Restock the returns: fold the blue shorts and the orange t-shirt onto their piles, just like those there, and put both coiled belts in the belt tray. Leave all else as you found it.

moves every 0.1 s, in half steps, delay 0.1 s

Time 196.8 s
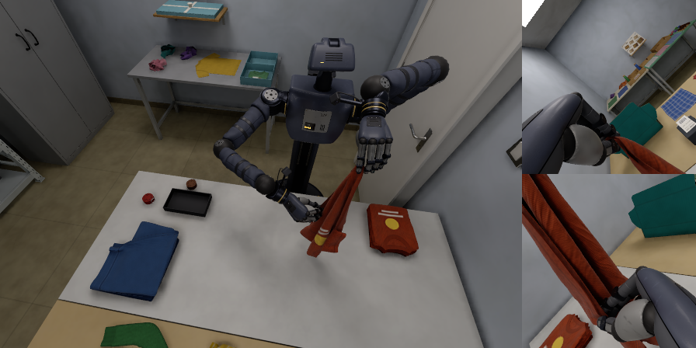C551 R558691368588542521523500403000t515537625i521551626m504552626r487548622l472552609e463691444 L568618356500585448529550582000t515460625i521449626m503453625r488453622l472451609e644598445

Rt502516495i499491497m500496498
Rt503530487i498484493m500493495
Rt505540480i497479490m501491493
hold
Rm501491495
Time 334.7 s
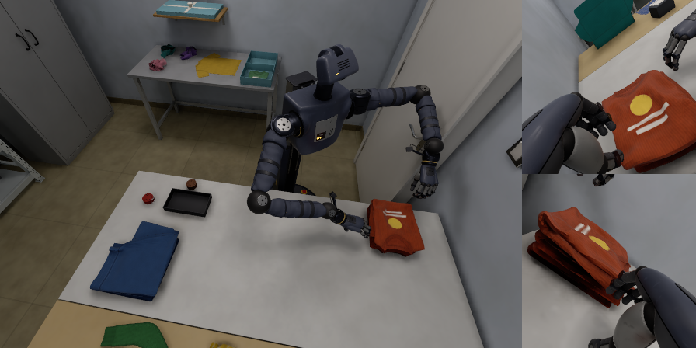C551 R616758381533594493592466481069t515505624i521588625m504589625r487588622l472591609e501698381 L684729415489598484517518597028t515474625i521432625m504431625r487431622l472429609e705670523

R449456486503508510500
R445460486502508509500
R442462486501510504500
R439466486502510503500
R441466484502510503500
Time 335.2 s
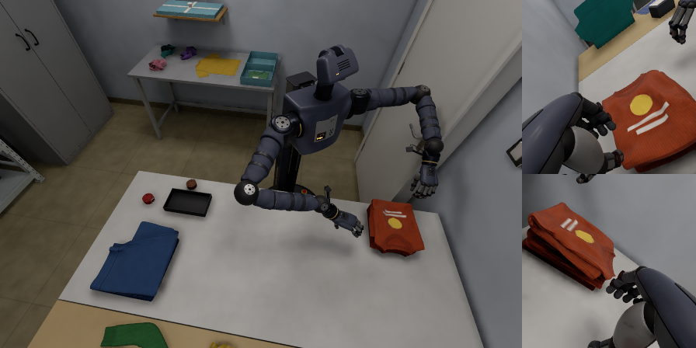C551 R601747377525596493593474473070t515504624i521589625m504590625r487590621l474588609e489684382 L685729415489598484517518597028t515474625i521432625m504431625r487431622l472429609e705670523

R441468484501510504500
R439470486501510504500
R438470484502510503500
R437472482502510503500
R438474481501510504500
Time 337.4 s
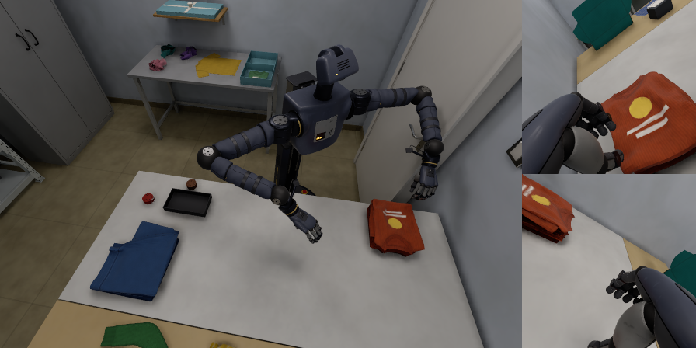C551 R551728364515598491584482448070t515504624i521589625m504590625r487590621l474588609e452673415 L683729412489598484519518597028t515474625i521432625m504431625r487431622l472429609e705670520

L499500498 B500500469
B500500463
B500500458
B500500453
L497500500 B500500449
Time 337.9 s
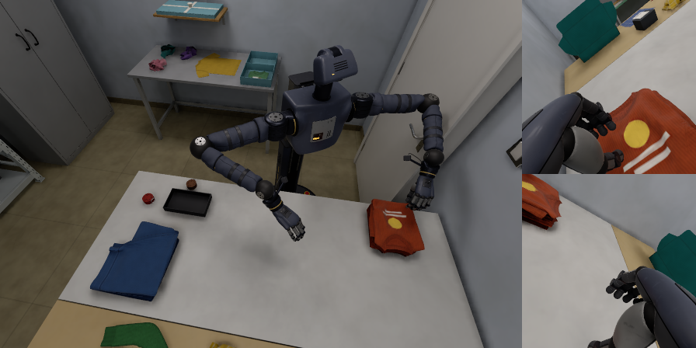C551 R534728367514598489576482437070t515504624i521589625m504590625r487590621l474588609e442673430 L671729398487598486531518593028t515474625i521432625m504431625r487431622l472429609e707670502

B500500444
R498500501 B500500440
B500500436
B500500432
B500500428
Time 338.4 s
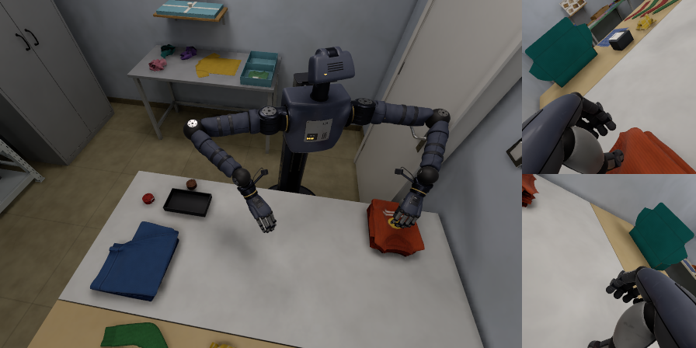C551 R506728377511598486561482422070t515504624i521589625m504590625r487590621l474588609e431673459 L646729377484598489550518585028t515474625i521432625m504431625r487431622l472429609e704670471

B500500426
B500500423
B500500421
R498500501 L498498501 B500500418
B500500417
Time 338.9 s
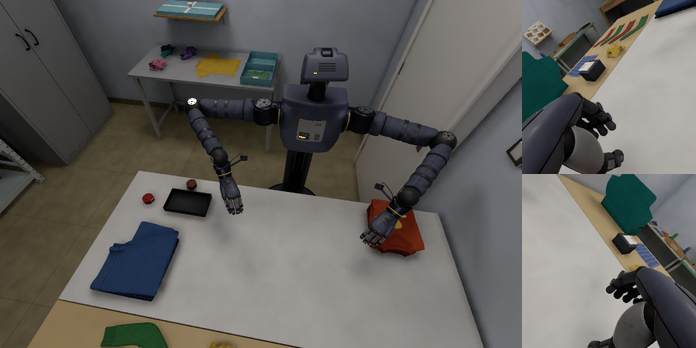C551 R474728399507598484536482408070t515504624i521589625m504590625r487590621l474588609e425673499 L608729359482598494572518567028t515474625i521432625m504431625r487431622l472429609e690670433

B500500416
L500500500 B500500415
B500500414
L500500500 B500500414
B500500415
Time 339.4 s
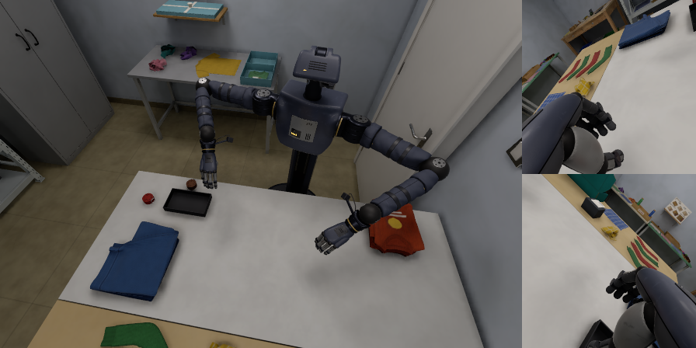C551 R447728433501598482505482402070t515504624i521589625m504590625r487590621l474588609e432673543 L562729353481598500590518540028t515474625i521432625m504431625r487431622l472429609e663670396

B500500416
B500500418
B500500419
B500500421
B500500423
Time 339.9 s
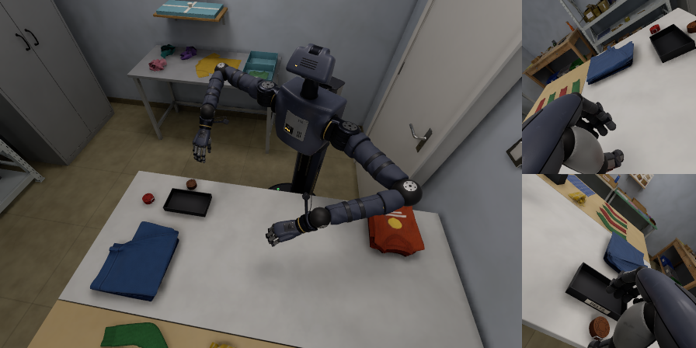C551 R433728473495598483474482405070t515504624i521589625m504590625r487590621l474588609e453673583 L516729361482598506598518510028t515474625i521432625m504431625r487431622l472429609e626670371

B500500426
B500500429
B500500433
B500500437
L502500499 B500500441
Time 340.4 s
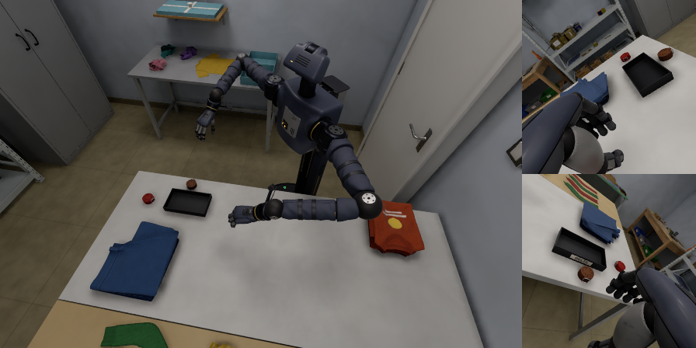C551 R431728511491598485449482416070t515504624i521589625m504590625r487590621l474588609e481673610 L480729380484598511597518483028t515474625i521432625m504431625r487431622l472429609e588670359

B500500445
R500500497 B500500450
B500500454
L502500499 B500500459
B500500465
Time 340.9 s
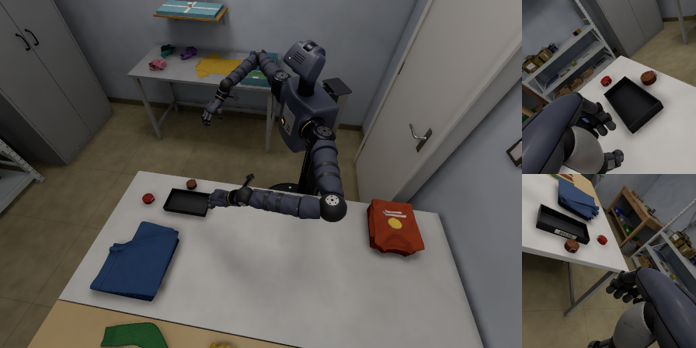C551 R436728537488598487433482428070t515504624i521589625m504590625r487590621l474588609e505673625 L458729399487598514591518463028t515474625i521432625m504431625r487431622l472429609e560670357

B500500471
B500500476
B500500481
L500500497 B500500487
R499498498 B500500493
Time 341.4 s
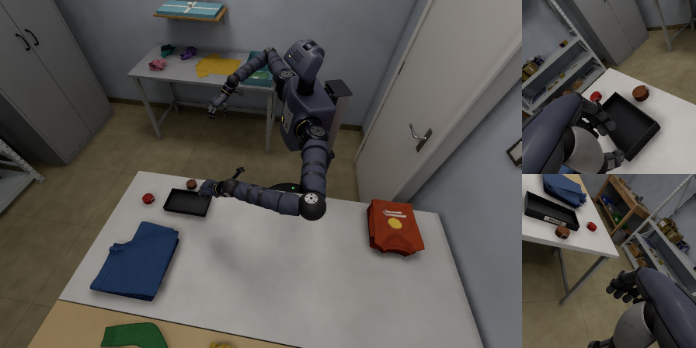C551 R441728551487598488426482436070t515504624i521589625m504590625r487590621l474588609e519673631 L448729411488598515587518454028t515474625i521432625m504431625r487431622l472429609e545670358

B503500498
L502500499 B512500500
B526500501
R493504498 B540500501
B550500501
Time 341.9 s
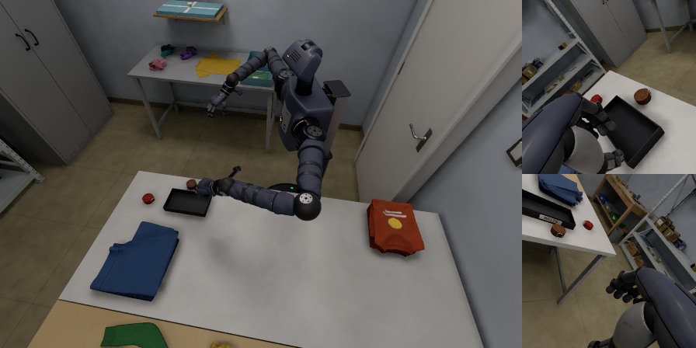C551 R438727552486598489425482437070t515504624i521589625m504590625r487590621l474588609e515673630 L444729412488598515586518453028t515474625i521432625m504431625r487431622l472429609e538670358

B557500500
B559500500
B557500500
B551500500
B542500500
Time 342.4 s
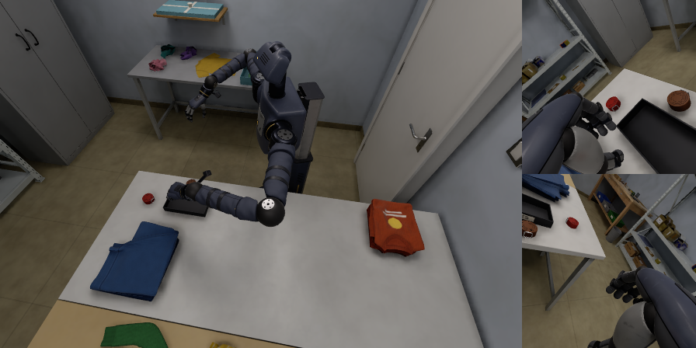C551 R406728546487598489425483436070t515504624i521589625m504590625r487590621l474588609e485673625 L412730406488598515586518453028t515474625i521432625m504431625r487431622l472429609e509670352

B529500500
B515500500
hold
hold
hold
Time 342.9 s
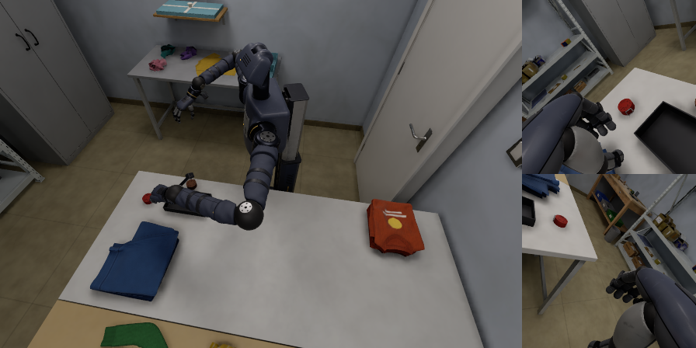C551 R393728543487598489425483436070t515504624i521589625m504590625r487590621l474588609e471673622 L399730404489598516586517453028t515474625i521432625m504431625r487431622l472429609e495670350

hold
hold
hold
hold
hold
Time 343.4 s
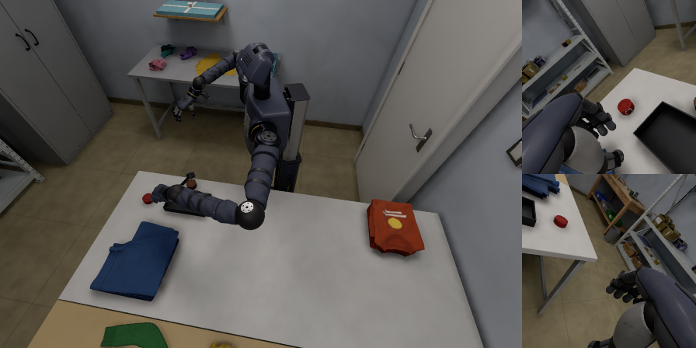C551 R393728543487598489425482436070t515504624i521589625m504590625r487590621l474588609e472673623 L399730404488598515586518453028t515474625i521432625m504431625r487431622l472429609e495670350

Lt500502500i500498500
Lt500510501i501488502m500493501r500506497l501502500
Lt500523502i502474502m501480503r501519484l504515494
Lt501531499i502471500m502469501r502529464l507529479
Lt501528497i502475497m502472500r502521455l506529461
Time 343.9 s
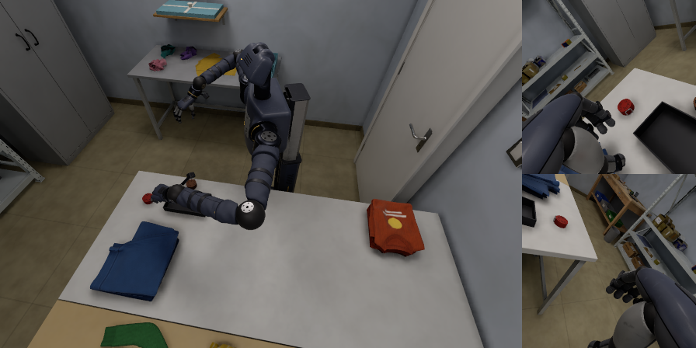C551 R393728544487598489425482436070t515504624i521589625m504590625r487590621l474588609e472673623 L399729404488598515586518453047t514484626i522419628m504424626r488439617l474433608e495670350

Lm502481497r502510464l503515460
Lt500508498m501491498r501500480l501503475
Ll500500491
Lt499500500i501500500m500501500r500499496l500500495
L502502509t500492501i500508500m500510500
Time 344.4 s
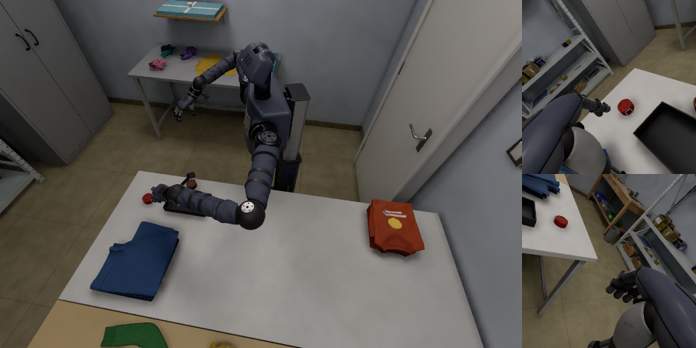C551 R393728544487598489425482436070t515504624i521589625m504590625r487590621l474588609e472673623 L399729404488598515586518453096t515512623i524397625m506394625r490460568l479461564e495670350

L504504522499498498500t500489501i500511500m500512500
L507508540498494497500t500493501m500511500
L509510556496492498500t500495500m500505500
L511514564495492496500t500496500i500501500
L511518564495492496500t500487501i500505501m500505500r500500498l500500498
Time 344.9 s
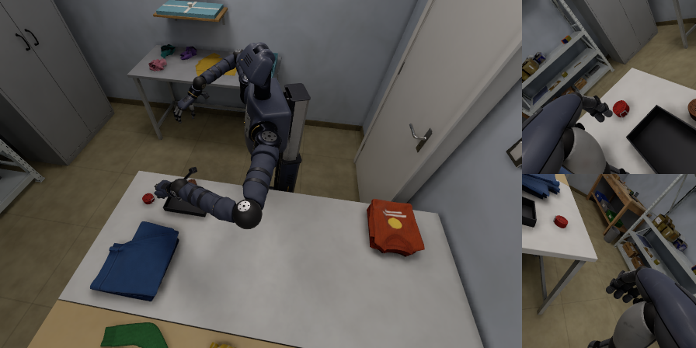C551 R393728544487598489425482436070t515504624i521589625m504590625r487590621l474588609e472673623 L401731412489599513588516456080t515502625i524408625m506407625r490460566l479461560e492669351

L510522563495490496500t500498500i500501500m500502500r499500500l501500500
L511524562495490496500i500499500m500499500r500500501
L510526560496490495500r500500501l500500501
L510526560498490497500m500498500e442510523
L510528560495490496500e442514526
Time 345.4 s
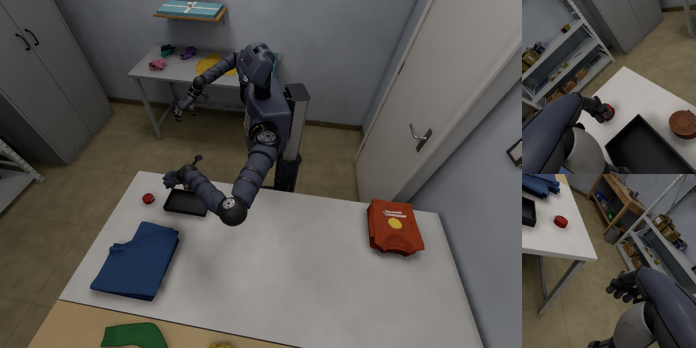C551 R393728544487598489425482436070t515504624i521589625m504590625r487590621l474588609e472673623 L404737429492599508592510463074t515498625i524408625m506408625r490460566l479461560e479672354

L509530558496490495500
L509536556496490495500
L510538553495490494500
L508540551495490494500
L507542550496490495500
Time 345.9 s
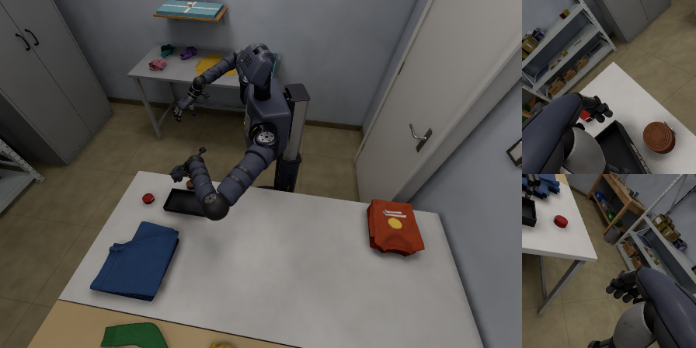C551 R393728544487598489425482436070t515504624i521589625m504590625r487590621l474588609e472674623 L407746444496600503596504471075t515498625i524408625m506408625r490460566l478461560e463678363

L507540542498492497500
L506532531498494497500
L503518518
hold
L500500500
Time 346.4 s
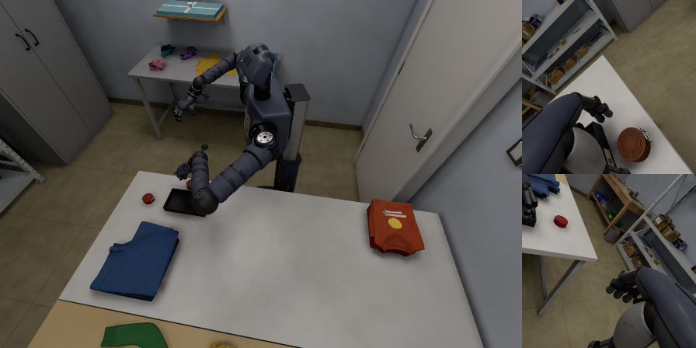C551 R393728544487598489425482436070t515504624i521589625m504590625r487590621l474588609e472674623 L408755454500600500597500478075t515498625i524408625m506408625r490460566l478461560e454686372

hold
hold
L501512502e496502508
L501532504e494512512
L500544507
L499546506500500500500
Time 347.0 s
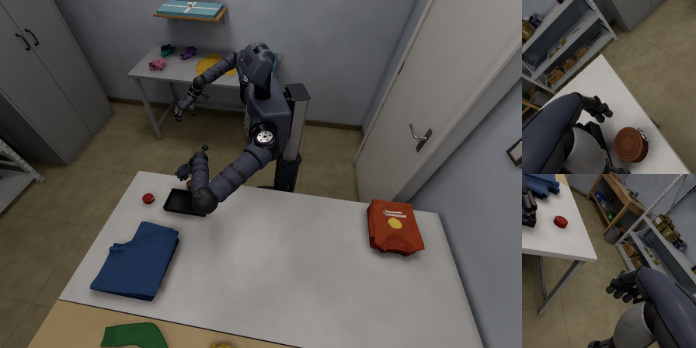C551 R393728544486598488425482436070t515504624i521589625m504590625r487590621l474588609e472673623 L408758454500600500598500478075t515498625i524408625m506408625r490460566l478461560e453687373

L501546502
L500544500
L500532500
L500514500
hold
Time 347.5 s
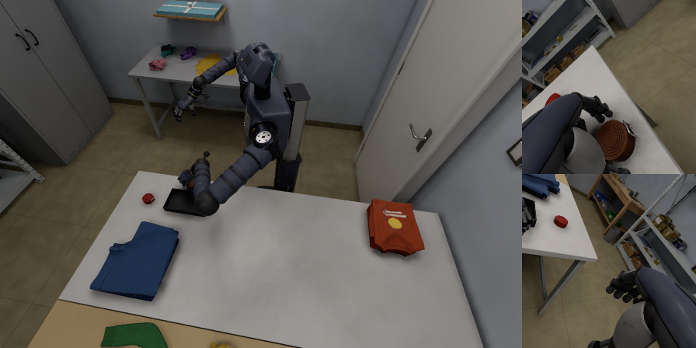C551 R393728544487598489425482436070t515504624i521589625m504590625r487590621l474588609e472673623 L408770455500600500598500478075t515498625i524408625m506408625r490460566l478461560e453695375

hold
Lt500496500i500505500m500505500
Lt500489500i500512500m500512500
Lt500489500m500512500
Lt500489500i500511500m500511500
Lt500497500i500505500m500505500
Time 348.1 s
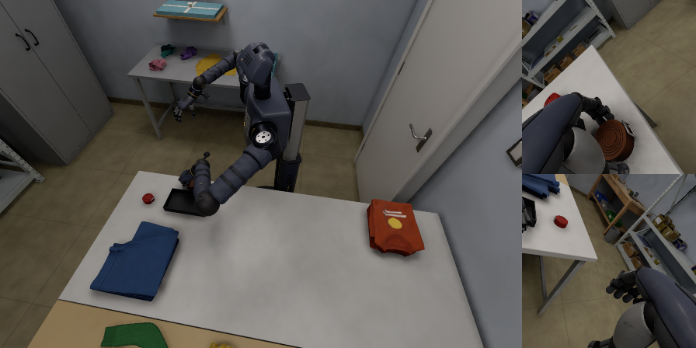C551 R393728544487598489425482436070t515504624i521589625m504590625r487590621l474588609e472673623 L408770455500600500598500478057t515490625i524418626m506417625r490460566l478461560e453695376

Lt500502500i500504500m500504500
Lt500494499m500503499r500500499l501500499
Lt501484498i499505499m500505498r500500497l501500497
Lt501478497i499507499m500507498
Li499508499m500508498r500500497
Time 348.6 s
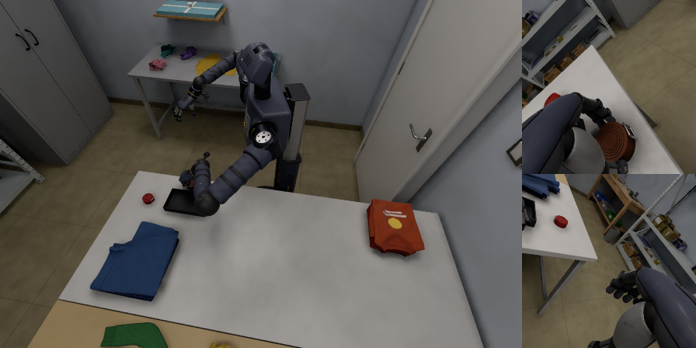C551 R393728544487598489425482436070t515504624i521589625m504590625r487590621l474588609e472673623 L408770455500600500598500478050t515487624i524422626m506422625r490460565l479461559e453695376

Lt501479497i499512499m500511498r500500497l501500497
Lm500512498
Li499512498r500500497
L500496500t501481497i499510498m500510498r500500497l500500498
L500486500t501483497i499509498m500509498l500500498
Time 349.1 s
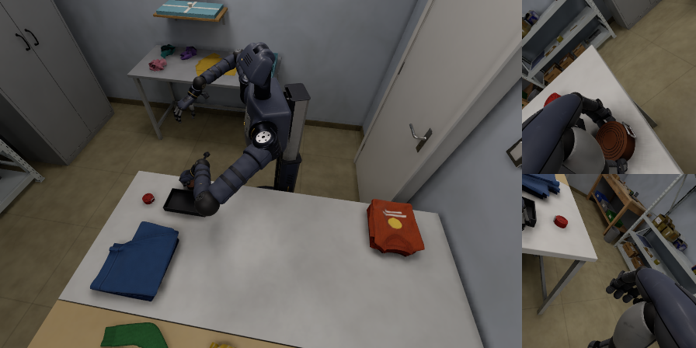C551 R393728544487598489425482436070t515504624i521589625m504590625r487590621l474588609e472673623 L408770455500600500598500478048t515486625i524423626m506422625r490460561l479461555e453695376

L500470500t501485498i499508499m500508498r500499497l500500498
L502454499i499507499m500507498l500499498e495470496
L502444496500498500500e496460491
L508446481t500484498i499508499r499499499
L514456465500496500500t500483498m500508499l500499499
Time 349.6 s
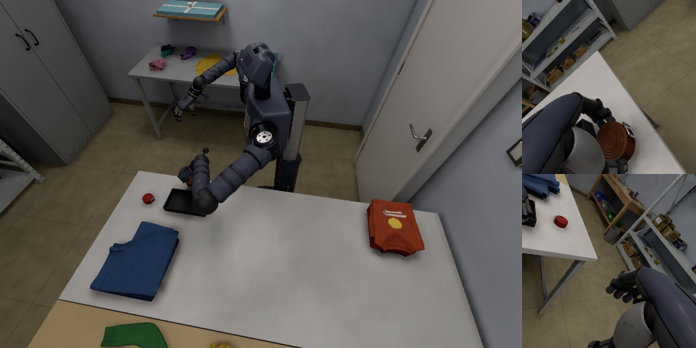C551 R393728544487598489425482436070t515504624i521589625m504590625r487590621l474588609e472673623 L408761455500600500598500478049t515486624i524423625m506422625r491459557l479460552e453689374

L518474451m500508498r499499499
L522490443r500498499
L524498442499498498500l500499500
L524500442e554484462
L524500442e556482465
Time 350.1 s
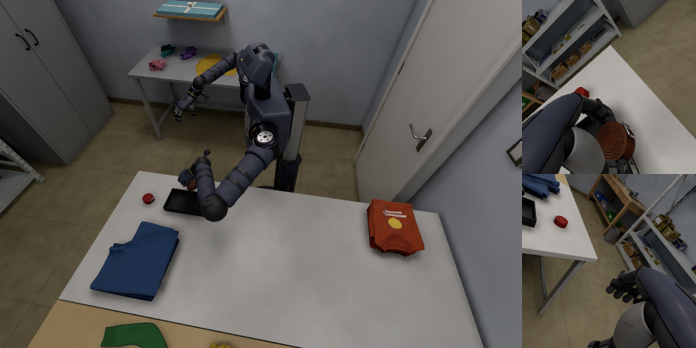C551 R393728543487598489425482436070t515504624i521589625m504590625r487590621l474588609e472673623 L413755442500600500598500481049t515486624i524423625m506422625r490457556l478459551e464684363

L522500443
L520508443500498500500
L515518446500496500500
L508536461
L506548478500498500500
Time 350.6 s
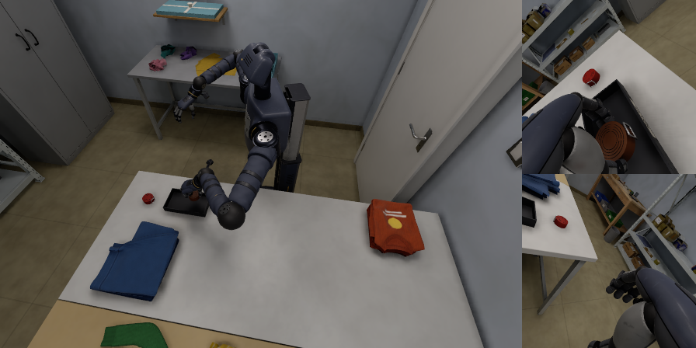C551 R393728544487598489425482436070t515504624i521589625m504590625r487590621l474588609e472673623 L419757426500600500598500482049t515486624i524423625m506422625r490457556l478458551e480681355

L503544490
L500532497
L500516500
hold
hold
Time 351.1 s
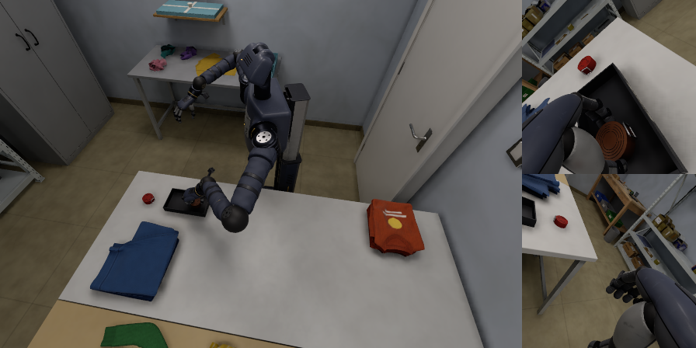C551 R393728544487598489425482436070t515504624i521589625m504590625r487590621l474588609e472673623 L420767423500600500599500483049t515486624i524423625m506422625r490457556l478458551e481686355

L501500502
L501506502
L501512502e494500502
L502514499
L500512500t502483497
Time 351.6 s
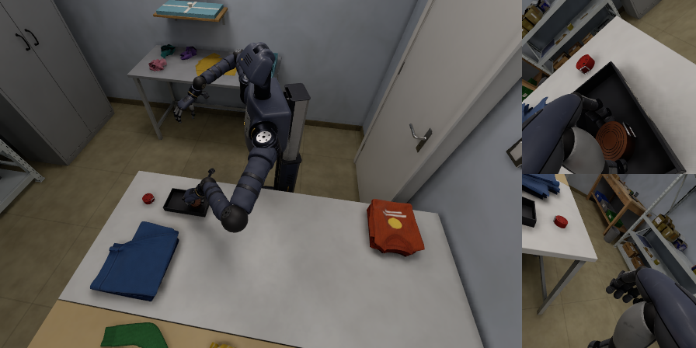C551 R393728544487598489425482436070t515504624i521589625m504590625r487590621l474588609e472673623 L420768424500600500599500483049t515486624i524423625m506422625r490457556l478458551e481686355

L502510499
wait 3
L500502500t500491499i500504499m500504499
Lt499500500i500500501m500500501
Lt500501500i500498500m500498500
Lt500503500i500497500m500497500
